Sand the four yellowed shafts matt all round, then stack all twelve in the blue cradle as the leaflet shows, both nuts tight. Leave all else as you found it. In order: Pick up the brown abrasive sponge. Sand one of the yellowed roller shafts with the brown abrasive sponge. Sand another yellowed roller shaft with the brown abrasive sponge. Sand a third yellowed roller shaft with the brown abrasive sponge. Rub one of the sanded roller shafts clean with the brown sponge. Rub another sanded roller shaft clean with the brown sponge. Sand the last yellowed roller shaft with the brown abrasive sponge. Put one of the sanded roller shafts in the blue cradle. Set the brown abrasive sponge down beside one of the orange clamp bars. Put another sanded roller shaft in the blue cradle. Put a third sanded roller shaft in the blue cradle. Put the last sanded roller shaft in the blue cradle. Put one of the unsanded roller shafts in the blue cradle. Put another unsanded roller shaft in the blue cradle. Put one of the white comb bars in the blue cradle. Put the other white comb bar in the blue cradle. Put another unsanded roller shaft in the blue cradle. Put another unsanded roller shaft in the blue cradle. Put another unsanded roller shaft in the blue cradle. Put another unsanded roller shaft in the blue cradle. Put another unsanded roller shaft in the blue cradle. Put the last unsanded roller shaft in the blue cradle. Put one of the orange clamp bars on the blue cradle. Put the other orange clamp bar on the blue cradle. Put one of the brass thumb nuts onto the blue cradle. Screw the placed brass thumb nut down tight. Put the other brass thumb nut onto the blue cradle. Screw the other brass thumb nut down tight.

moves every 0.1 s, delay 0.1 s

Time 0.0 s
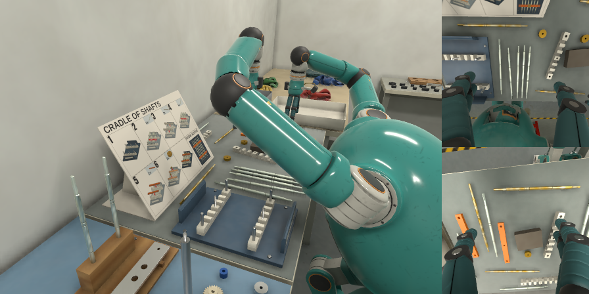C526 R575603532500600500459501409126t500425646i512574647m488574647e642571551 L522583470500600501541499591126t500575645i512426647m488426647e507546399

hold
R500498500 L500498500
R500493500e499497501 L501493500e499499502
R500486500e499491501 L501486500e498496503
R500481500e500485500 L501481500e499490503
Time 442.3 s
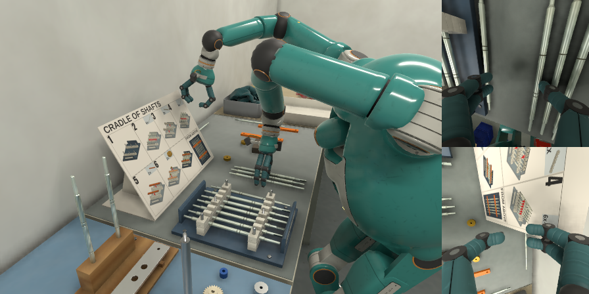C526 R477586506472596503411473536031t500476629i512523631m488524630e556519545 L536633456489595472536530588077t500548646i512454647m488454647e528530416

L494501485
L495502486t500498500
L496503489t500498500
hold
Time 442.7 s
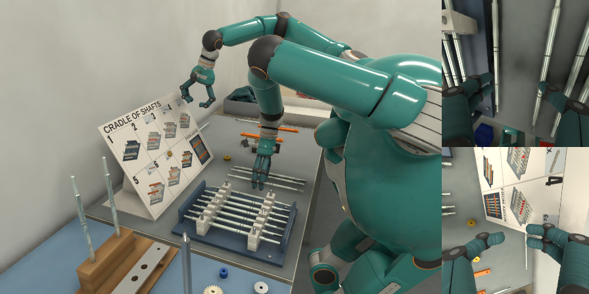C526 R477586506472596503411473536031t500476629i512523631m488524630e556519545 L534632452489596473536529589077t500549645i512454647m488454647e526528412

hold
Lt500495501
hold
Lt500494501
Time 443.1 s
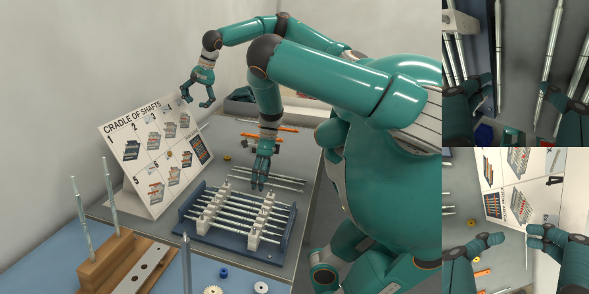C526 R477586506472596503411473536031t500476629i512523631m488524630e556519545 L534632451489596474536528589079t500550645i512454647m488454647e526528411

L499499497
L500493498498500501500t500496500i500504496m500504497
L502487504504500499500t500499500i500512486m500512487
L504485511511500496500t500502500i500513485m500512486e496486484
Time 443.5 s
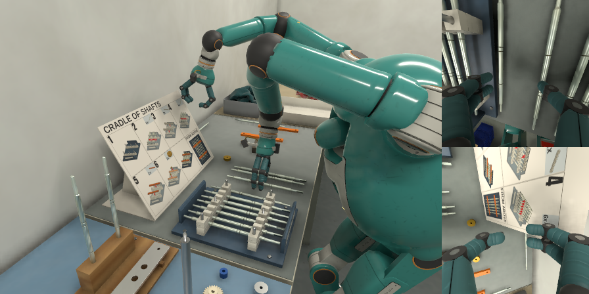C526 R477586506472596503411473536031t500476629i512523631m488524630e556519545 L534630450489596474536528589072t500546646i512457645m488456645e526526409

L505493515517500492500i500511488m500511487
L506502515520500491500i500510495m500510494
L505504509514500494500i500510498m500510497
L501500504i500512499m500511499
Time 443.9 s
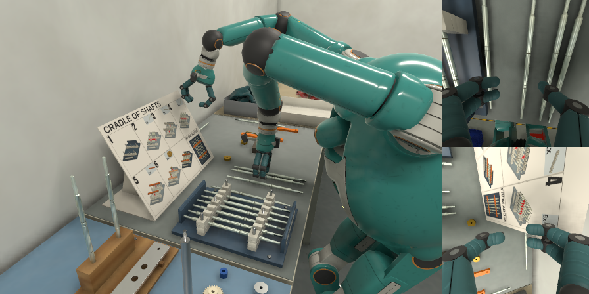C526 R477586506472596503411473536031t500476629i512523631m488524630e556519544 L536628457499600498538502593059t500547646i512472631m488472631e521525400

Lt500497500i500500499m500501499
Lt500485499i500502498m500503498
Lt500499500i500503500m500504500
Lt500504500
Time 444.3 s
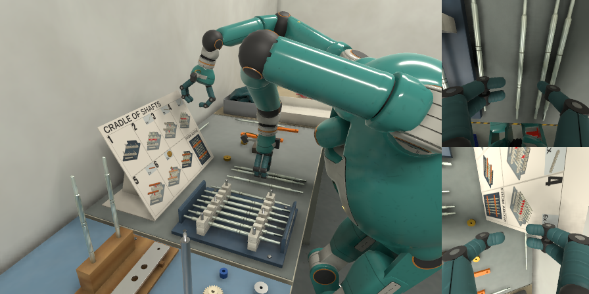C526 R477586506472596503411473536031t500476629i512523631m488524630e556519544 L536628457500600500538500593045t500540645i512477630m488477630e521525399

Lt500514500
Lt500512500
Lt500509500
Lt500508501i500501500m500501500
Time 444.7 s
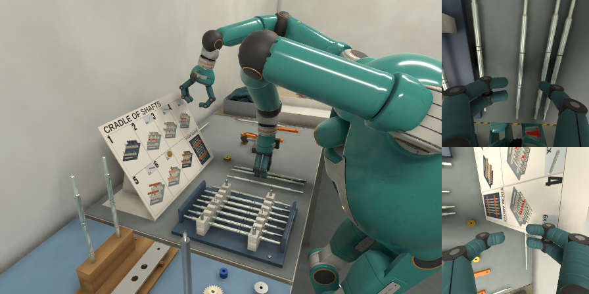C526 R477586506472596503411473536031t500476629i512523631m488524630e556519544 L536628457500600500538500593053t500552646i512482630m488482631e521525399

Lt500498503i500507497m500507497
Lt500481503i500512494m500513494
Lt500470501i500515492m500515492
Lt500474499i500510494
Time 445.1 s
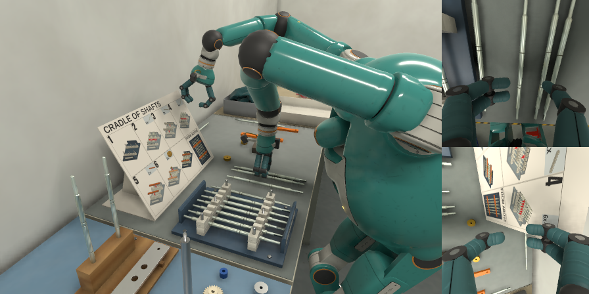C526 R477586506472596503411473536031t500476629i512523631m488524630e556519544 L536628457500600500538500593040t500546649i512489627m488490627e521525399

Lt500484498i500506498m500505498
Lt500493498i500502500
Li500500501m500499501
Lt500499499m500500501
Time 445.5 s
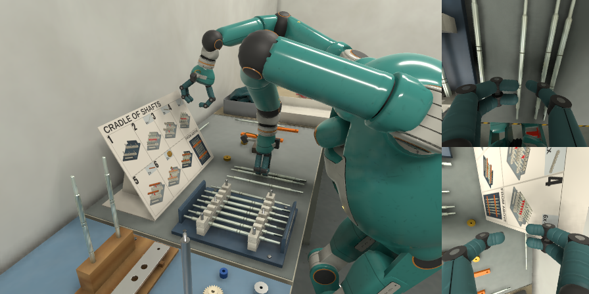C526 R477586506472596503411473536031t500476629i512523631m488524630e556519544 L536628457500600500538500593011t500525646i512497623m488497624e521525399

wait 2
Lt500496497
Lt500496490i500492507m500491506
Lt500495484i500486507m500485506
hold
Li500491502
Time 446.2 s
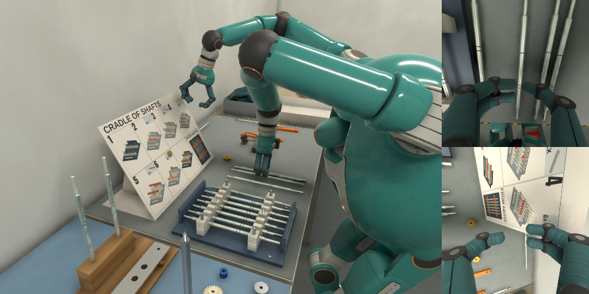C526 R477586506472596503411473536031t500476629i512523631m488524630e556519544 L536628457500600500538500593014t500519635i512488629m488488629e521525399

hold
hold
hold
hold
L501505501503500499500
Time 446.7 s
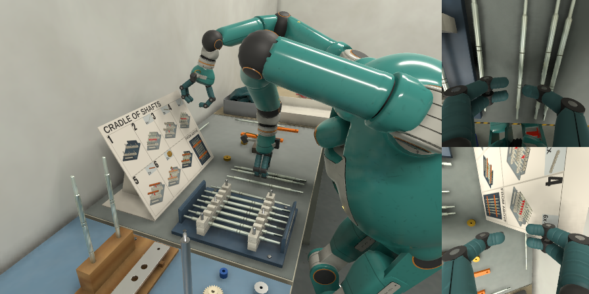C526 R477586506472596503411473536031t500476629i512523631m488524630e556519544 L536628457500600500538500593020t500519629i512482631m488482630e521525399

L501511503506500497500
L502519505509500496500
L502524506511500495500
L502523504508500497500
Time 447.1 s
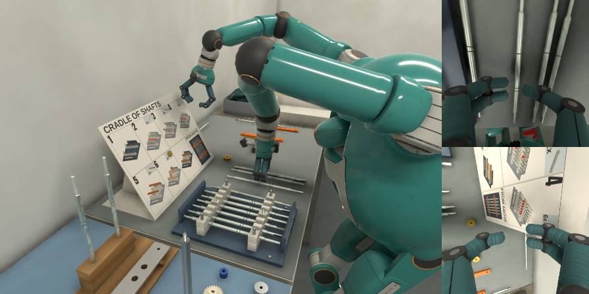C526 R477586506472596503411473536031t500476629i512523631m488524630e556519544 L537633459503600508537491592020t500519629i512482631m488482630e519529397

L500518502
L500511500496500502500
L500507498490500504500
L500504499490500504500
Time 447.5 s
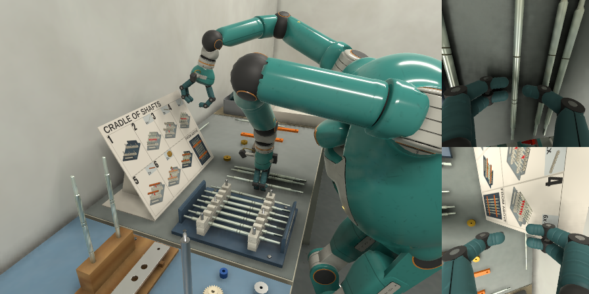C526 R477586506472596503411473536031t500476629i512523631m488524630e556519544 L537641460504599510537489592020t500519629i512482631m488482630e519536400

L499502499492500503500
L499501499495500502500
L500501500
hold
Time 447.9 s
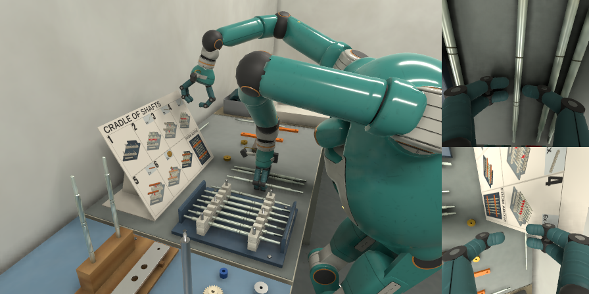C526 R477586506472596503411473536031t500476629i512523631m488524630e556519544 L537642459500600500538500593019t500519629i512482630m488482630e520536404

Lt500495500i500504500m500504500
Lt500494500
Li500505500m500505500
Lt500501500i500504500m500505500
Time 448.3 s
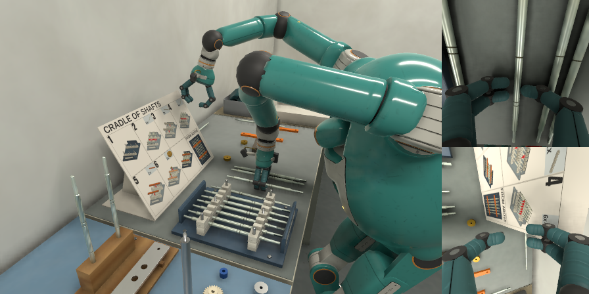C526 R477586506472596503411473536031t500476629i512523631m488524630e556519544 L537642459500600500538500593012t500514629i512485630m488485630e520536404

Li500504500m500504500
Li500504501m500504501
Li500504501m500504501
Li500504501m500505501
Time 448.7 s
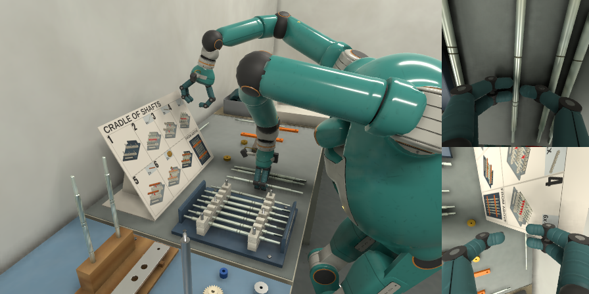C526 R477586506472596503411473536031t500476629i512523631m488524630e556519544 L537642459500600500538500593009t500516629i512489630m488490630e520536404

Li500505500m500505500
Li500505500m500501500
Lt500492496i500504497m500505497
Lt500484491i500509493m500509493
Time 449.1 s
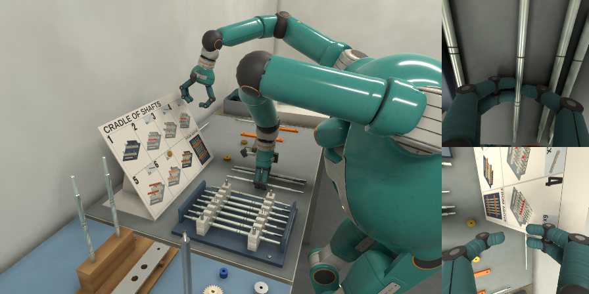C526 R477586506472596503411473536031t500476629i512523631m488524630e556519544 L537642459500600500538500593007t500517629i512494631m488493631e520535404

Lt500480486i500513490m500514490
Lt500482488i500513491
Lt500482489i500514491m500515491
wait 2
L500498499i500515491
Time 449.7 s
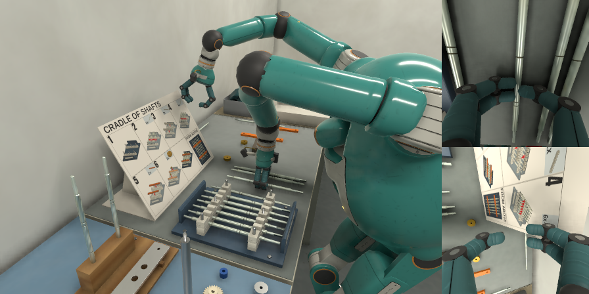C526 R477586506472596503411473536031t500476629i512523631m488524630e556519544 L537642459500600500538500593002t500513628i512493630m488493630e520536404

L500494499
L499485500e502487498
L497477499
L486470492500504500500
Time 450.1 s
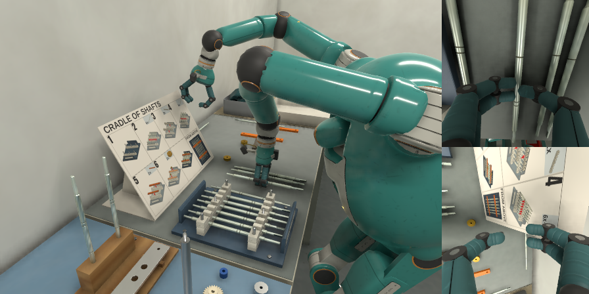C526 R477586506472596503411473536031t500476629i512523631m488524630e556519544 L536636459500600500537500593002t500513629i512493630m488493630e521531402

R500501500 L472467483500507500500
L462465477500509500500
L458465475500511500500
L458467475500511500500
